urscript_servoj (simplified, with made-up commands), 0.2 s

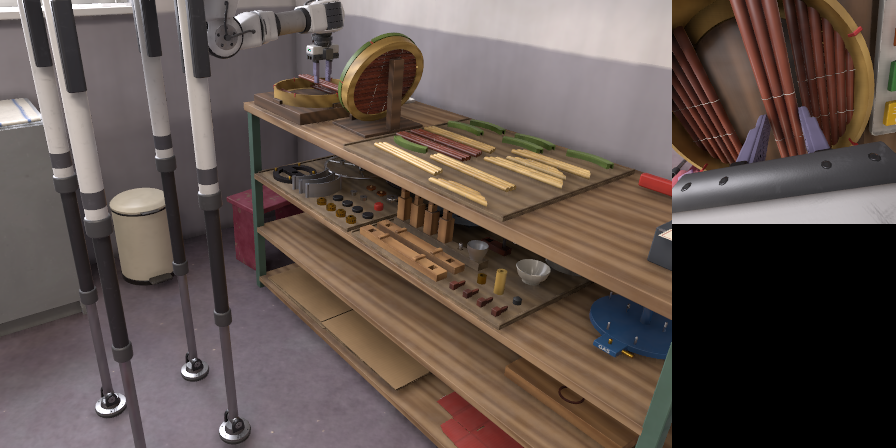R joints 0 94 -99 64 -82 84 -27, 795 338 924, 0 1 -100, 100 -1 0, 38. Torso joints 677. Base. Camera -391 -1392 1365, 53 73 -44, 81 -58 2
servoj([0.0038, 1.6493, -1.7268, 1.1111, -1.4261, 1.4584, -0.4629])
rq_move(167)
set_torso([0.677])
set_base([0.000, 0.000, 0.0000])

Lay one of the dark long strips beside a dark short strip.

servoj([0.0023, 1.6292, -1.7395, 1.1100, -1.4393, 1.4373, -0.4621])
rq_move(188)
set_base([0.000, 0.000, -0.0001])
